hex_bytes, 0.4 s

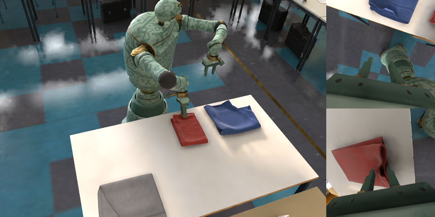R 181 1306 1285, 14 91 -38, -26 41 88, 32. L 352 1180 1548, 0 100 0, -92 0 -39, 45. Base. Camera 2150, 3 70 71, 100 -4 0

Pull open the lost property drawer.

81696775659580B7FBA78800800800800800800970800800800
